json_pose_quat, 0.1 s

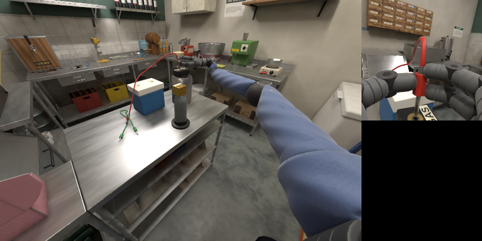R 1055 -182 1161, -4 100 8, 100 4 8, 8, tips 0 -18 158, 15 11 160, -15 14 160. Base. Camera 143 -23 1342, 78 -16 -60, -20 -98 0
{"arm": {"position": [1.055, -0.182, 1.161], "rotation": [0.509, -0.449, -0.509, -0.529], "gripper": 0.008, "thumb": [0.000, -0.018, 0.158], "index": [0.015, 0.011, 0.160], "middle": [-0.015, 0.014, 0.160]}, "base": [0.000, 0.000, 0.000]}

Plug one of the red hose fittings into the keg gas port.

{"arm": {"position": [1.055, -0.182, 1.159], "rotation": [0.525, -0.434, -0.490, -0.544], "gripper": 0.000, "thumb": [0.000, 0.000, 0.147], "index": [0.015, -0.004, 0.151], "middle": [-0.015, -0.003, 0.150]}}
